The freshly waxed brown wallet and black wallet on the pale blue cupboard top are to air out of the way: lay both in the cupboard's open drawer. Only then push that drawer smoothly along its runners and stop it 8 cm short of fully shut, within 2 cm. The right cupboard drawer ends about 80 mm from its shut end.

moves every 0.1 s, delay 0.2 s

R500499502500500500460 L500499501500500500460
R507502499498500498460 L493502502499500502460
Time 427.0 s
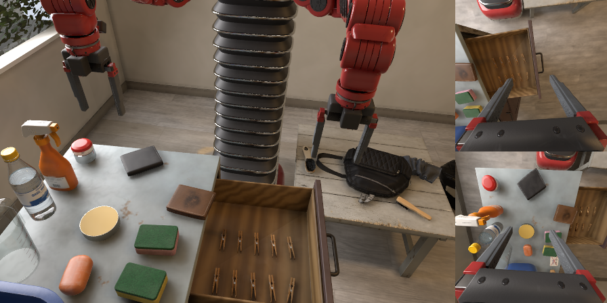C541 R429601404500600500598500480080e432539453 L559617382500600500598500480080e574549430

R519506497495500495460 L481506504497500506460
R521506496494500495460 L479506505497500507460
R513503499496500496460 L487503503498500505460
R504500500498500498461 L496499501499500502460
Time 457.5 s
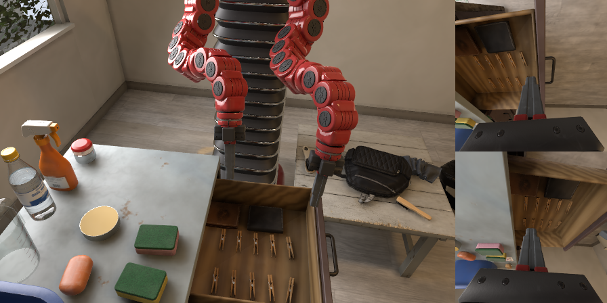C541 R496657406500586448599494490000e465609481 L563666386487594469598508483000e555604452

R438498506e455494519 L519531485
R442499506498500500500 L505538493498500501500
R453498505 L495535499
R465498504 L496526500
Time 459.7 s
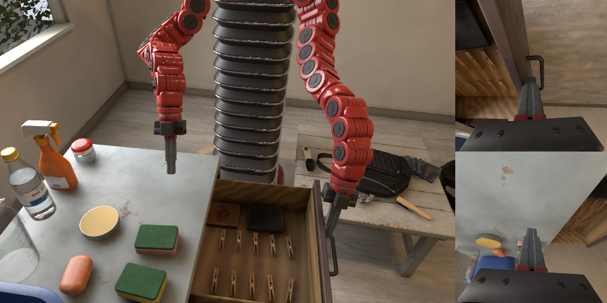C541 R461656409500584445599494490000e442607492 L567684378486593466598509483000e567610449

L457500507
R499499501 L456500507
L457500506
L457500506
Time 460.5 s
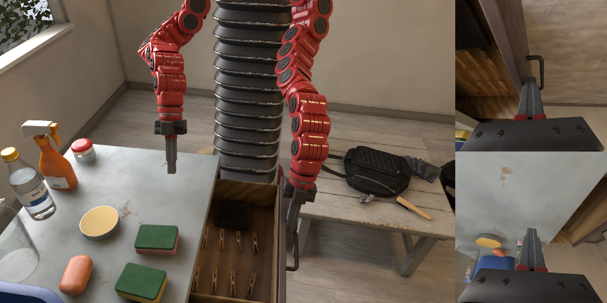C541 R461656409500584445599494490000e442606492 L540684381486593466598509483000e548611454

L458499507
L460499507
L462499506
L468499506
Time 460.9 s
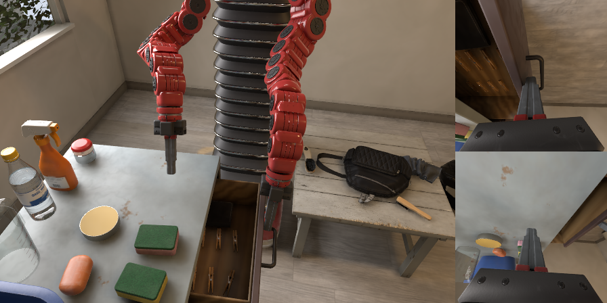C541 R461656409500584445599494490000e442607492 L526684383486593466598508483000e539610455

L474499505
L480498504
L484498504
L489498503
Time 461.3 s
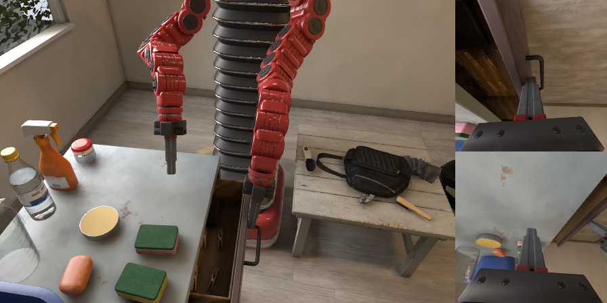C541 R461656409500584445599494490000e442607492 L515684385486593466598508483000e533609456

L493498503
hold
hold
L507495501
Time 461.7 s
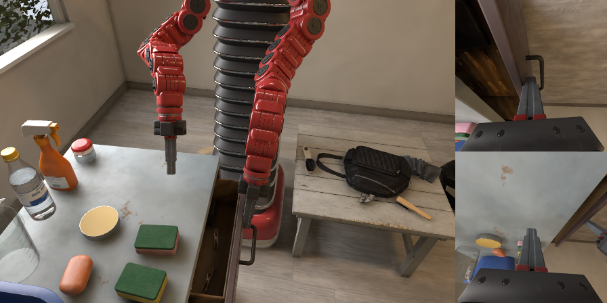C541 R461656409500584445599494490000e442607492 L513684385486593466598508483000e532609456

L518490499
L530482498499500501500
R500498501500500500540 L533475500498500500540
R501498501500500500540 L535463502497499499540
R500499501500500500540 L534456507497499498540
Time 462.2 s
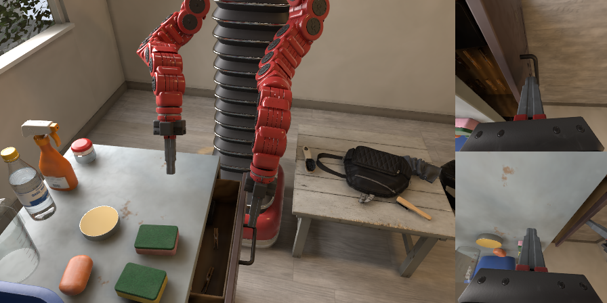C541 R460656409500584445599494490000e442607492 L518681385485593466598510482000e533609457

R500499501499500500540 L531452508496499498540
R500499501499500501540 L528454508496499498540
R500499501500500501540 L522463506497500499540
R501498501500500500537 L516473504498500499527
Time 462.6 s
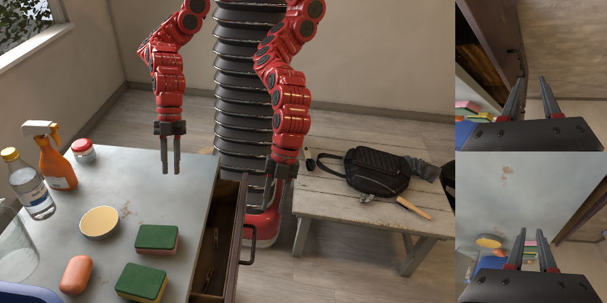C541 R461656409500584445599494490036e442607492 L532664387486590460598508483046e530603463

L509486503
hold
L501498501
hold
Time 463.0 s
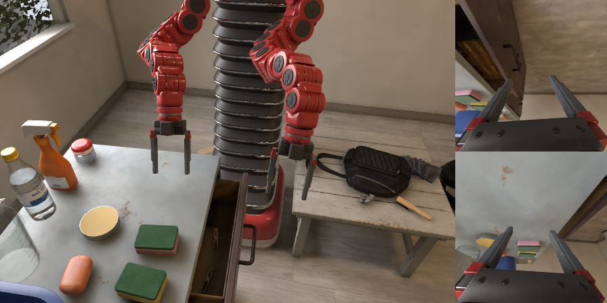C541 R461656409500584445599494490080e442607492 L538655388486589458598507483080e530600463

hold
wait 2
R501499500 L502499501
hold
R501499501
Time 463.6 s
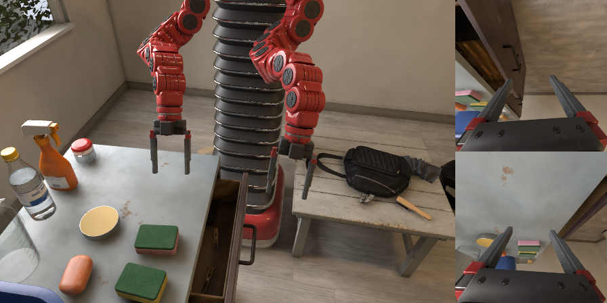C541 R461656409500584445599494490080e442607492 L538655388487590458598507483080e530600463

hold
hold
hold
hold
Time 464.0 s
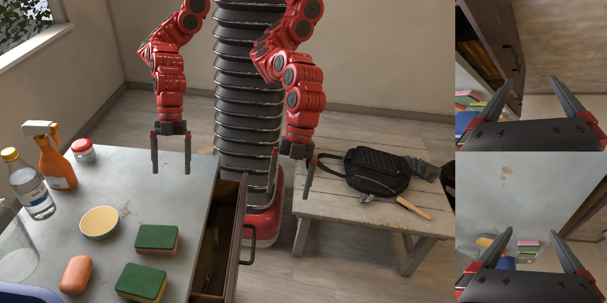C541 R461656409500584445599494490080e442607492 L538655388487590458598507483080e530600463

hold
hold
hold
hold
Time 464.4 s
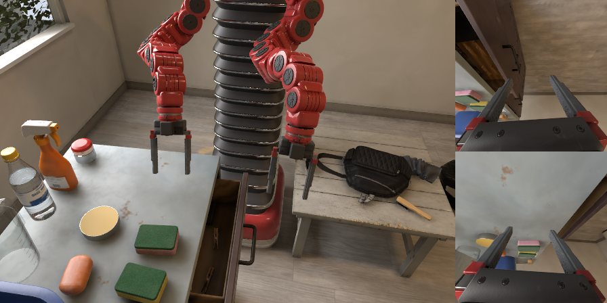C541 R461656409500584445599494490080e442607492 L538655388487590458598507483080e530600463

hold
hold
hold
hold
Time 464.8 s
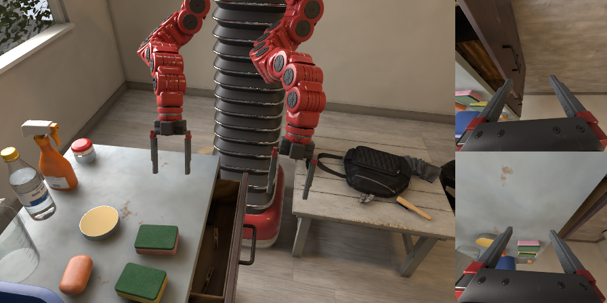C541 R461656409500584445599494490080e442607492 L538655388487590458598507483080e530600463

done
